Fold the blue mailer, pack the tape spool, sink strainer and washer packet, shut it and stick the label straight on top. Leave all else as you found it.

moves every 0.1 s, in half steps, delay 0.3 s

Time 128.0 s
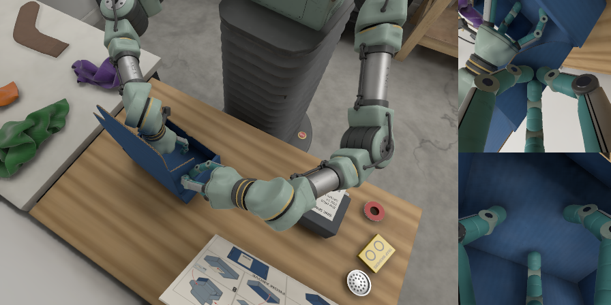C565 R450678334501600499578499437071t500456647i538521647m463521647e432608401 L474644304424552538523577440006t500511647i511495647m491495646e576631317

L429494517482472526500i498502499m498495502
Rt500499500 L431502508483464523500i498503499m497495503
Rm493507501 L435506496485464518500i498503498m496495503
L445508490486468514500m498499501
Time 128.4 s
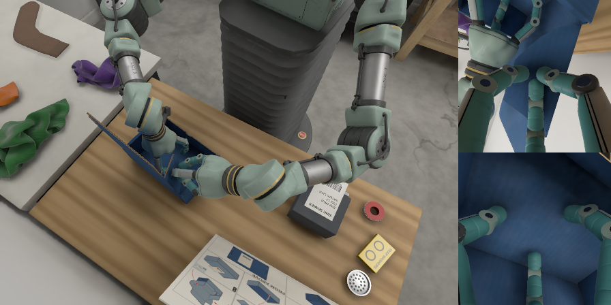C565 R450678334501600500578499437071t500457647i538522647m463521646e432608401 L466641307418550527517566427007t500511647i512491648m493497645e574636320

Rt500498501 L461504486491478510500i499501499
Rm493507502 L476504487m501502499
hold
hold
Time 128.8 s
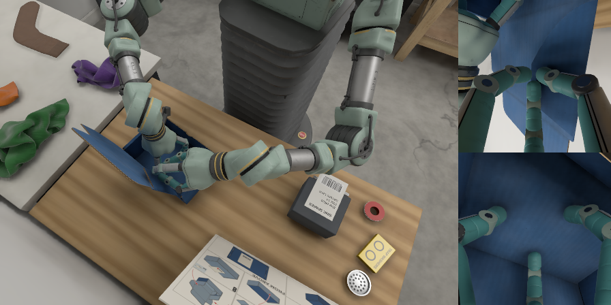C565 R450678334501600499578499437071t500457646i538522646m463522646e432608401 L455642306410543505525562425007t500510646i510494646m490493647e569642325

Rm493508502 Lt500502501
L502498499499502498500
Rt500497501m492508502 L531492508502510493500
L562484514505520485500t500503502
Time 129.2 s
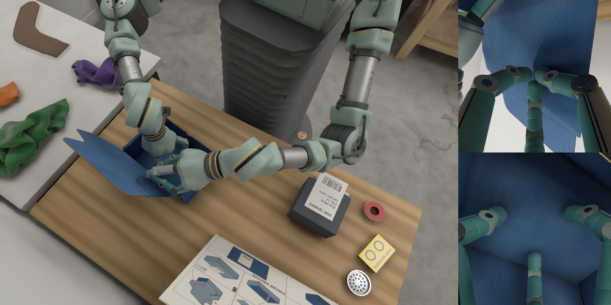C565 R450678334501600499578499437071t500457647i538522646m463522646e432608401 L453642305409541502526561426005t500510646i510494646m490494647e568643326

L584482508510526480500
L589484498512526474500
L588492490515522469500t500501500
Rt500496501i496502502 L586494486514514467500t500499499
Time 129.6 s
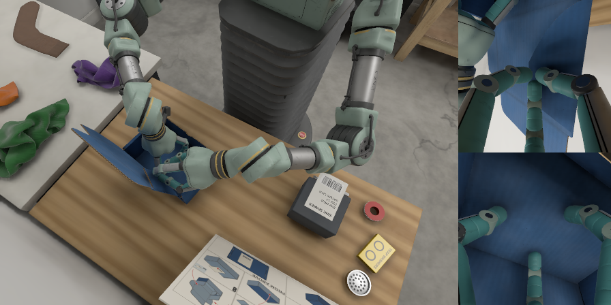C565 R450678334500600499578499437071t500457647i538522646m463522646e432608401 L461640307412547510524561425006t500512647i510494646m491495646e574639322

L583496489515508465500
Rm491508501 L578498493513502466500
L554500498508500474500
L529500498
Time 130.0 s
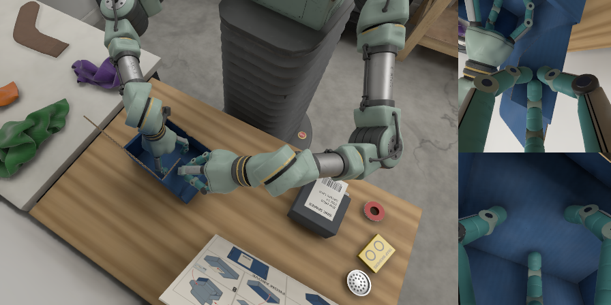C565 R450678334501600499578499437071t500457647i538522646m463522647e432608401 L477639305423560523528563428006t500512647i510494646m491495646e583629316

hold
L498500501501500497500
Rm496505502
Rt500502500i495499500m501499500
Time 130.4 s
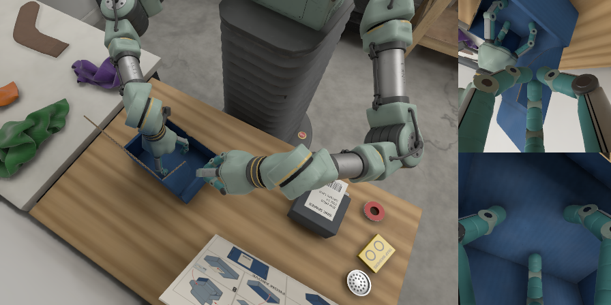C565 R450678333501600500578499438075t500456647i538521647m459525647e432608401 L484640305430567525535562430006t500511647i510494646m491495646e586624314

R498530507t500509499i488494498m510493499 L502500499499498498500t500504500i504498500m496497500
R498506505t500520495i475486492m524485493 L522506501500494487500t500512500i511494500m488493500
R499476504t500531490i462479484m537478485 L544514504501486474500t500520500i518490500m482489500
R503442503499500498500t500533488i465480481m538477482 L561518506502482463500t500525500i523487500m477487500
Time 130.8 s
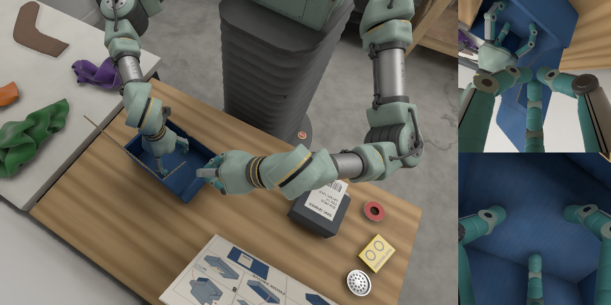C565 R450678333501600499578499438074t500456646i538521646m459525646e432608401 L484640305431568525536562430007t500512647i510494646m490494646e586624314

R504402505t500525490i475486486m527484486 L569518509500480460500t500527499i525486500m475486500
R502384512t500515495i487493495m514492495 L572516511500480460500t500519500i518490500m482490500
R500394513t500483510i518512512m485510511 L560514508500482464500
R497432510t500482509i520513512m482512511 L536508506
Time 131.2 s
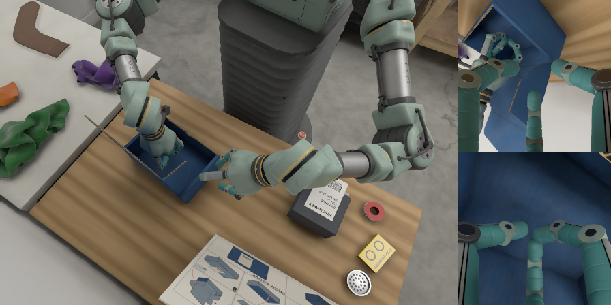C565 R450671333500600500578500437000t500489636i504501633m493502633e430603401 L493643305442579520552555435059t500538647i532481647m468482647e591620313

Rt500485506m483511509 Lt500501500
hold
Rt500499500
hold
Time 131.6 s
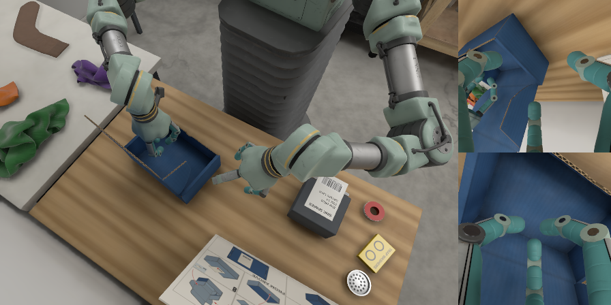C565 R450658335500600499578499437033t500474646i520512645m479512645e428595403 L501646306453587516565546440081t500549647i542476646m458476646e594616312

R499496504t500498500 L501496504
R486472520495498498500 L529500504499496492500
R465440540490496495500 L567508504497492480500
R442424563482492492500 L602510500494492472500
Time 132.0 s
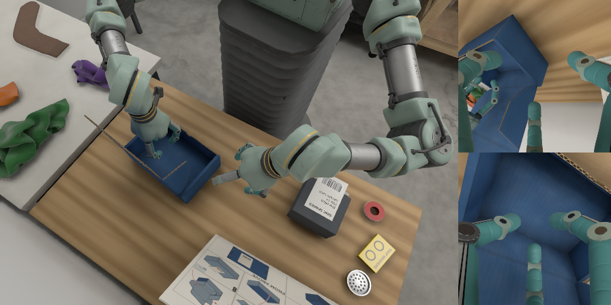C565 R450658335501600500578499437039t500473646i524514646m476514646e428595403 L501646306453587516565546440081t500549647i542476646m458476646e594616312

R424430580477490489500 L620506498492496473500
R413444588472490487500 L625504494492500477500
R407452591472490487500 L629504492493500479500
R406454589472490487500 L628504490493502479500
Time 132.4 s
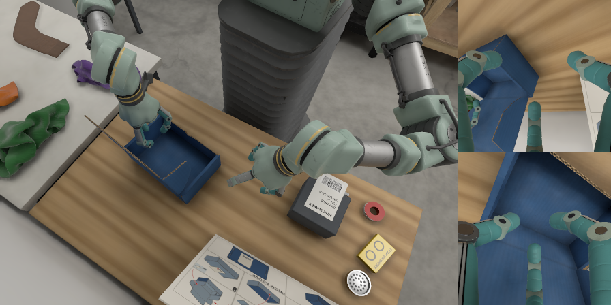C565 R442648342505600491580491441040t500472646i524514646m476514646e418591416 L515647306464593512573536441081t500549647i542476646m458476646e603612312

R408454588472490487500 L628504490493502479500
R415454577472490487500 L628502490493502481500
R423456564471490485500 L628502490493502481500
R439458532468490482500 L628504490493500479500
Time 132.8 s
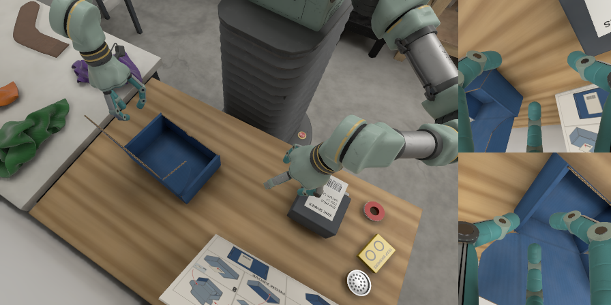C565 R426640357514596475582475449040t500472646i524514646m476514646e408592441 L538649304476597508576524439081t500549647i542476646m458476646e619606316

R453458500465492479500 L628504490493500479500
R465460474462492477500 L628504490493502479500
R472462463462494477500 L628504490493502479500
R475462460462494477500 L624510484493502481500
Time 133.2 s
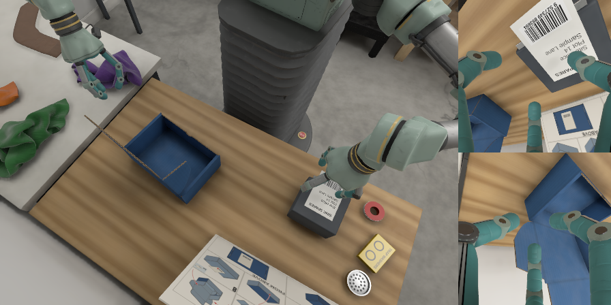C565 R415632363526588459581458460040t500472646i524514646m476514646e405594456 L560649302487599504578513438081t500549647i542476646m458476646e634600323

R477462459460494476500 L617520475495500485500
R477462459460494476500 L604536463497500491500
R476464457460494476500 L589550453498500494500
R476464457460496478500 L569564454
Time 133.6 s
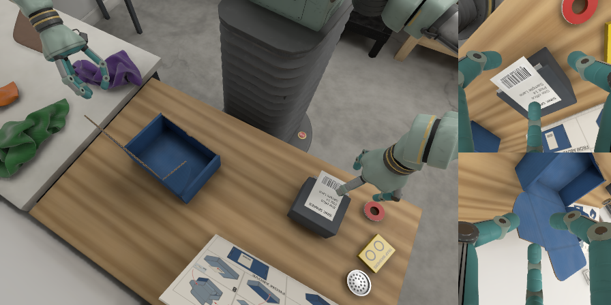C565 R410626356539572443575439474040t500472646i524514646m476514646e406599456 L582651300498600501578502437081t500549647i542476646m458476646e646594332

R476464457460496478500 L549572465
R481464458460496478500 L529558479
R487466458463496479500
R504474458471498485500
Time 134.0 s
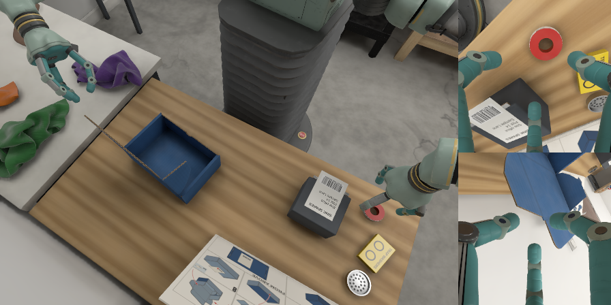C565 R407619348550551430566425492040t500472646i524514646m476514646e407605451 L595662292500600501578500437081t500549647i542476646m458476646e650593336

R521480457
R537486455
R543488453 L501498502
R538492463
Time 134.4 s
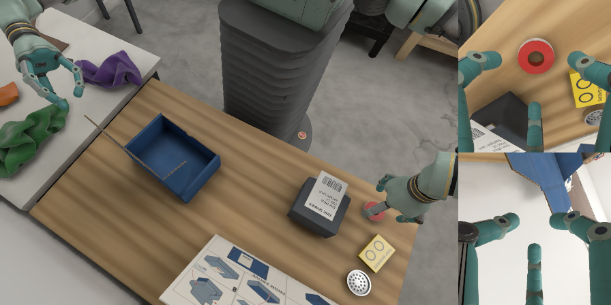C565 R407614340555533423558419507040t500472646i524514646m476514646e409609445 L597666291500600500578500437081t500549647i542476646m458476646e650593336

hold
hold
hold
L499496504
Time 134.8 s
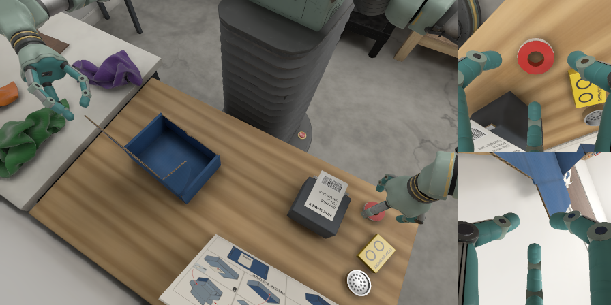C565 R413613333555532423558419508040t500472646i524514646m476514646e410609440 L597666291500600500578500437081t500549647i542476646m458476646e650593336

hold
hold
R499498504
hold
hold
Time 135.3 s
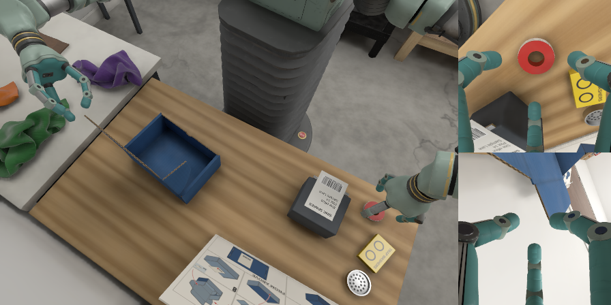C565 R413613333555532423558419508040t500472646i524514646m476514646e410610440 L597666291500600500578500437081t500549647i542476646m458476646e650593336

hold
L501516504t500498500i498501500m502501500
L503536503t500495500i496502500m504503500
L505550502
R501498502 L503548501t500495500i496502500m504502500
L503542501t500495500i496502500m504502500
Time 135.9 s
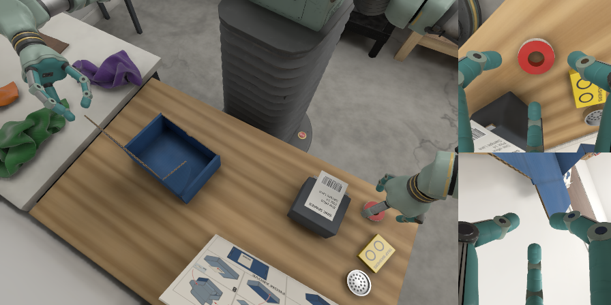C565 R413613333555532423558419508040t500472646i524514646m476514646e410610440 L597668291500600500578500437080t500548647i542476646m458476646e649594336

L501536502t500495500i496502500m504502500
L499522504t500495500i496503500m504502500
L499510504t500495500i496503500m504502500
Lt500494500i496503500m504502500
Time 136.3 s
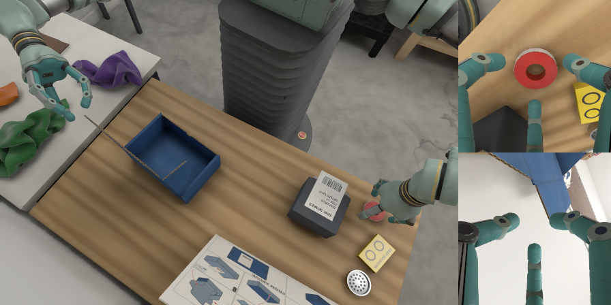C565 R413613333555532423558419508040t500472646i524514646m476514646e410610440 L597676291500600500578500437069t500542647i537478646m463479646e648596335

L501498502t500494500i496502500m504502500
Lt500494500i496502500m504502500
Lt500494500i496502500m504502500
Lt500494500i496502500m504503500
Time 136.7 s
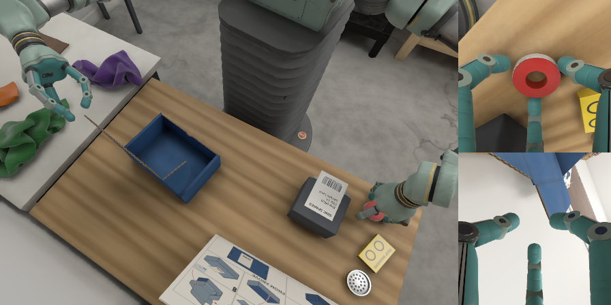C565 R413613333555532423558419508040t500472646i524514646m476514646e410610440 L597679291500600500578500437058t500535647i533481647m467481647e648597335

Lt500499500i499500500m501501500
Lt500496498i495503498m505503498
Lt500492497i490506497m510506497
Lt500489496i487508495m513508495
L501492502
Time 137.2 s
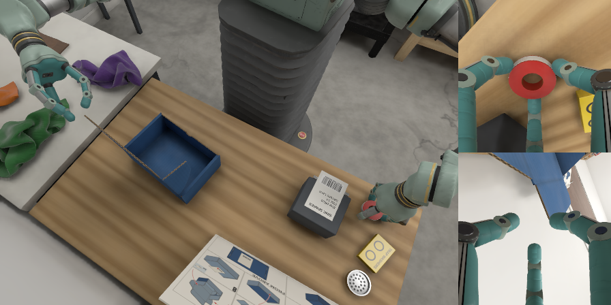C565 R413613333555532423558419508040t500472646i524514646m476514646e410610440 L597679291500600500578500437050t500530647i530482646m470483646e648597335

L499470503i488508496m512507496
L497440503
L489410506
L480392509
L460392514
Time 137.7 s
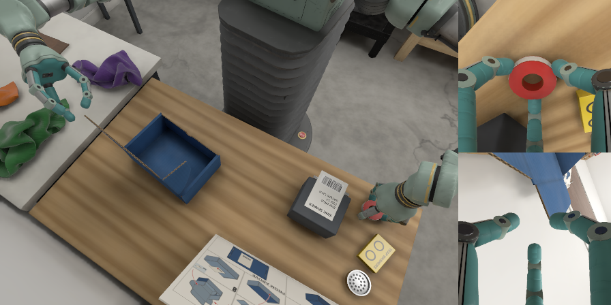C565 R413613333555532423558419508040t500472646i524514646m476514646e410610440 L597677291500600500578500437048t500530646i529483646m471483646e649596335

L439400520
L414424526
L394446531
L381472536e423532440
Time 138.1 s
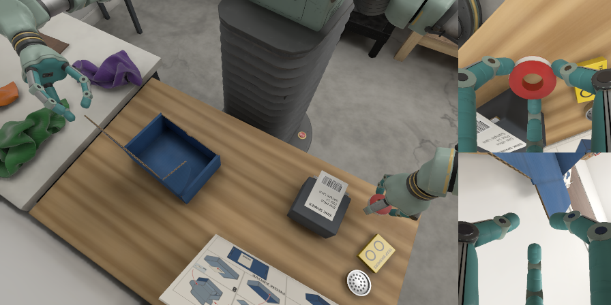C565 R413613333555532423558419508040t500472646i524514646m476514646e410610440 L593659292500600500578500437048t500530646i529483646m471483646e648593335

L376488538e409532437
L374498539e401530438
L374500539
L374502539
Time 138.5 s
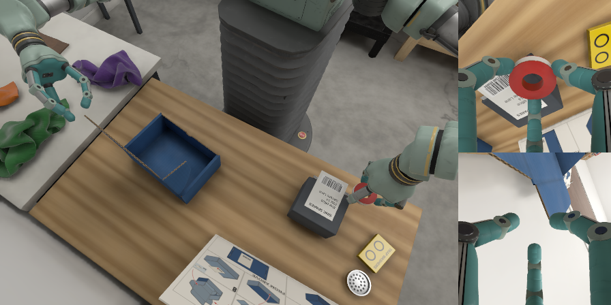C565 R413613333555532423558419508040t500472646i524514646m476514646e410609440 L575651297500600500578500437048t500530646i529483646m471483646e637598325

L374502539
L374502539
L374502541
L374500541
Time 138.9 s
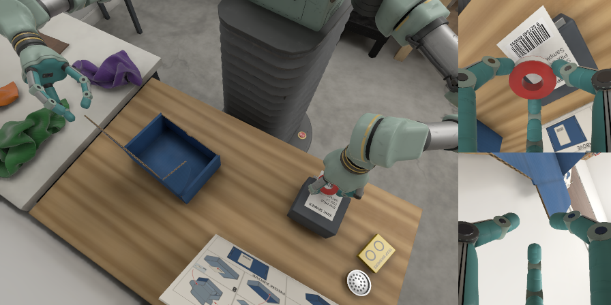C565 R413613333555532423558419508040t500472646i524514646m476514646e410610440 L553652303500600500578500437048t500530646i529483646m471483646e619603316

L374502539
L374500539
L374502539
L376502544e370494500
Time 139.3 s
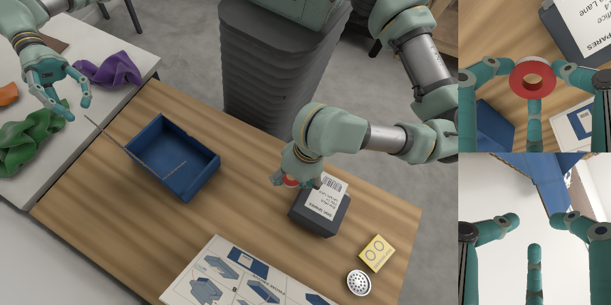C565 R412613333555532423558419508040t500472646i524514646m476514646e410610441 L531652309500600500578500437048t500530646i529483646m471483646e598606310

L380502551e373492507
L386500562
L392498572e382494521
L396498577e384492526
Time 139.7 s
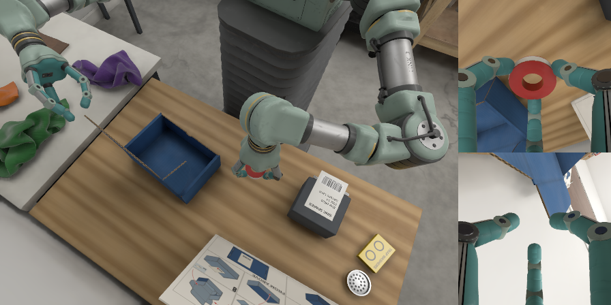C565 R412613333555532423558419508040t500472646i524514646m476514646e410610441 L509653315501600500578500437048t500530646i529483646m471483646e575606309

L397500579e385496535
L398500577
L395500569
L392504555
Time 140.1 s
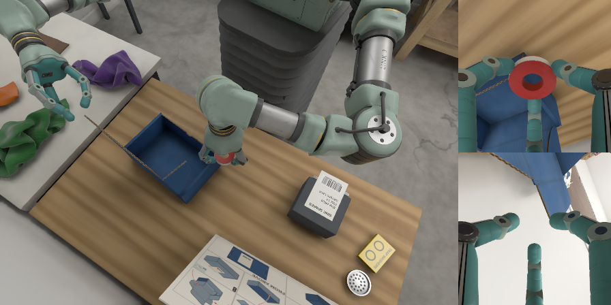C565 R412613333555532423558419508040t500472646i524514646m476514646e410610441 L490653327501600500578500437048t500530646i529483646m471483646e555605313

L390508542e396486558
L387510528
L388510521
L393516517
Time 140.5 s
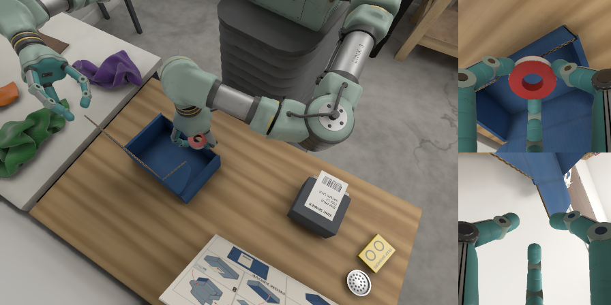C565 R412613333555532423558419508040t500472646i524514646m476514646e410610441 L471654337501600500578499437048t500530646i529483646m471483646e536604321

L407526514
L435546508
L463566503
L485580499
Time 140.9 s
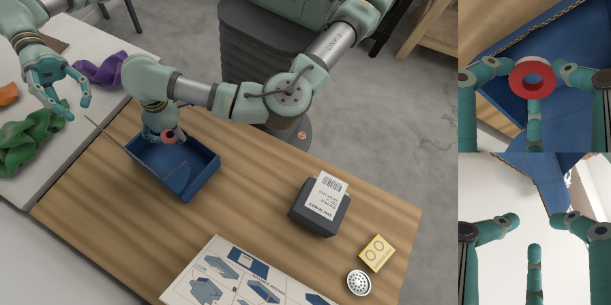C565 R412613333555532423558419508040t500472646i524514646m476514646e410610441 L452657341501600500578499437048t500530646i529483646m471483646e520602334

L497580497e490540525
L501568497
L502554499
L503532501
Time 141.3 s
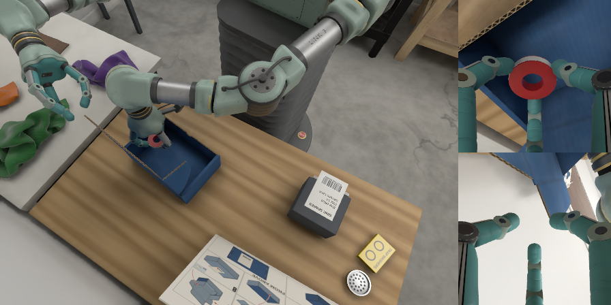C565 R412613333555532423558419508040t500472646i524514646m476514646e410610441 L444668341501600500578500437048t500530646i529483646m471483646e515608341

hold
hold
hold
hold
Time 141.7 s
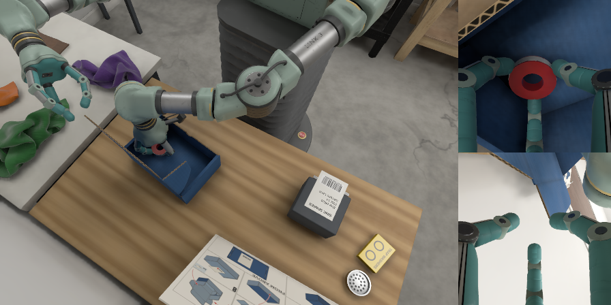C565 R412613333555532423558419508040t500472646i524514646m476514646e410610441 L444678341500600500578500437048t500530646i529483646m471483646e514612342

hold
L504496501
L506494500
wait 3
L504494499t500492497i491506497m509505497
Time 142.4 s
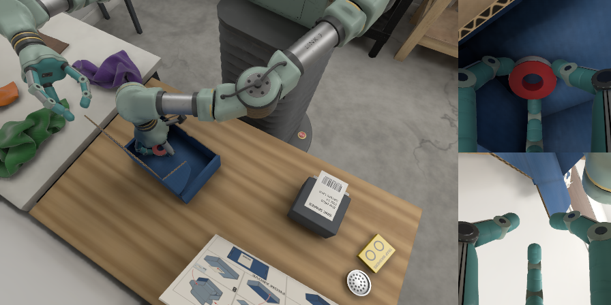C565 R412613333555532423558419508040t500472646i524514646m476514646e410610441 L444678341500600500578500437048t500530646i529483646m471483646e515612342

Lt500497499i497502499m503502499
L504490501t500501500i501500500m499500500
L504484501t500502500i502499500m498499500
L505454502t500503500i503498500m497498500
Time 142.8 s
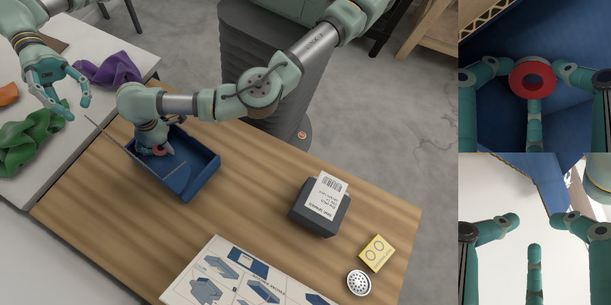C565 R412613333555532423558419508040t500472646i524514646m476514646e410609441 L444677341500600500578500437049t500530646i529483646m471483646e515612342

L508424504t500504500i503498500m496498500
L515404505t500514500i510494500m490494500
L525404504t500518500i513493500m487493500
L552422498i510494500m490494500
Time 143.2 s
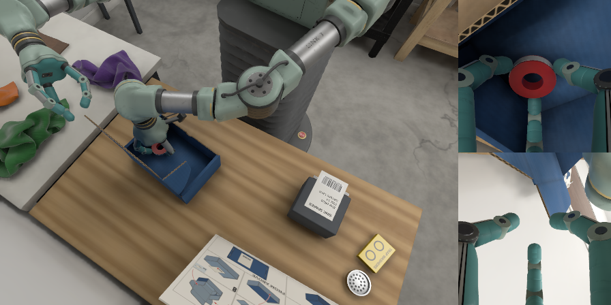C565 R412613333555532423558419508040t500472646i524514646m476514646e410610441 L444671341500600500578500437056t500533647i532481646m468481646e515608340

L582444492
L610466486
L624476484
L628484478
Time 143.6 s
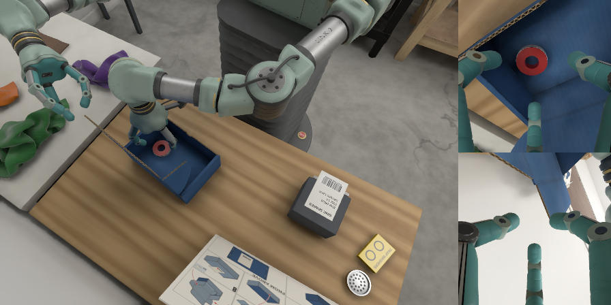C565 R412613333555532423558419508040t500472646i524514646m476514646e410610441 L451658341500600500578500437084t500550647i543475646m457475646e522600332

L627488470
L620492455
L615494440
L609496429
